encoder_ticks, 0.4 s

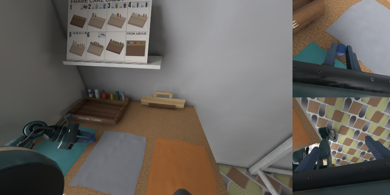R joints 97 96 -75 138 -73 105 -136, 255 -352 180, 0 1 -100, 0 -100 -1, 110. L joints -39 43 43 117 -82 74 -61, 317 386 29, 49 -58 -65, -77 -64 -1, 23. Torso joints 326. Base. Head 18 33. Camera 114 28 474, 80 26 -55, 31 -95 0
3153,3144,1194,3619,1214,3242,501,110,1602,2534,2542,3383,1120,2884,1351,23,326,0,0,2048,2253,2425

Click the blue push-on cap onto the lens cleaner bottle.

3153,3143,1194,3619,1214,3242,501,110,1655,2611,2534,3412,1101,2852,1505,0,326,0,0,2048,2252,2425
